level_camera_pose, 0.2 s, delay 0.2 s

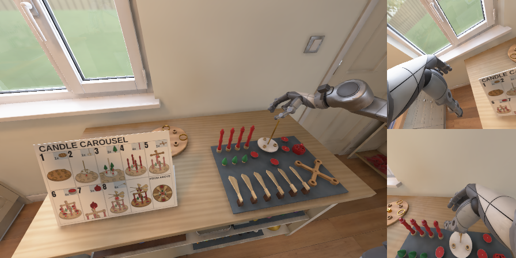R 351 369 530, -61 79 4, 1 -4 100, 36, tips 14 24 134, 25 77 136, 7 77 135, -11 44 71. L -539 161 234, 1 100 0, 41 0 -91, 104, tips 9 10 133, 25 -112 135, 6 -113 135, -11 -113 131. Base. Camera 1388, 0 66 75, 100 0 0
R588592383439579504501496600036t500500500i500500500m500500500r500500500 L365540309501600500541500409104t500500500i500500500m500500500r500500500 B500500500

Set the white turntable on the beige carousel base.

R598596381434575505504497600036t500500499m500501500
